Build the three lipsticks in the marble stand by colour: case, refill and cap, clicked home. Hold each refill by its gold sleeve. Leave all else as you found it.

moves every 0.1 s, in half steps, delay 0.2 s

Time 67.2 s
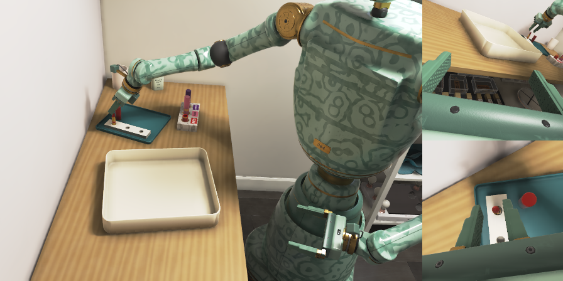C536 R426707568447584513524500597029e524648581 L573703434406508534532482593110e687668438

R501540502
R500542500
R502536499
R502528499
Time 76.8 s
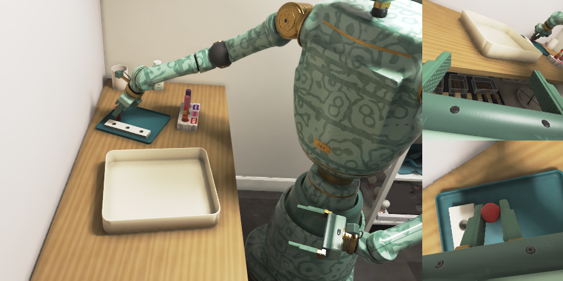C536 R427719582448584516530500595021e523648580 L573703434406508534532482593110e687668438

R553430498498502501500e545474577
R576438496e559472580
R590452494500502500500e562474570
R597464494e568482559
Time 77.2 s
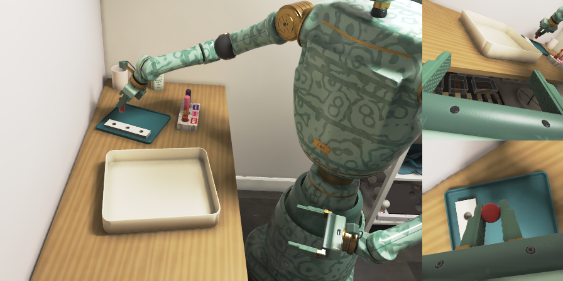C536 R433707582448584517531500595021e530643592 L573703434406508534532482593110e687668438

R601472494499504498500e574494546
R602478496e579502536
R602480496502504499500
R604480496502504499500
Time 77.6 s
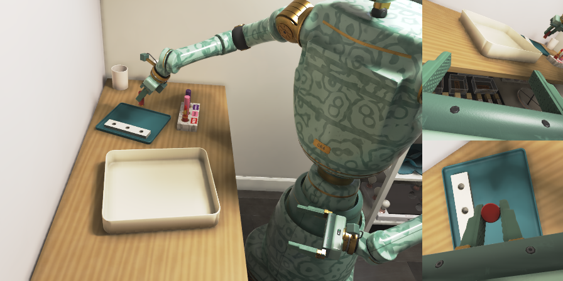C536 R453698580448584517532501595021e545640605 L573703434406508534532482593110e687668438

R604480496500504500500
R602480496500504500500
R601482494500504500500
R597484494e585498503
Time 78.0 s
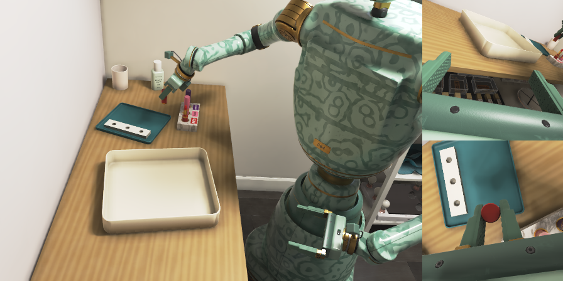C536 R475694578448584518534500594021e562640610 L573703434406508534532482593110e687668438

R588490495499504498500
R564504498
R539516500
R517512500
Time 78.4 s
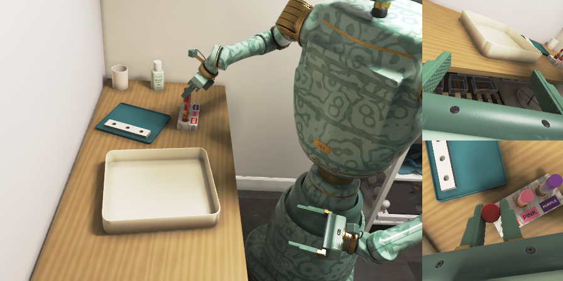C536 R495691577449584519536501593021e580639611 L573702434406508534532482593110e687668438

hold
hold
hold
R481502505
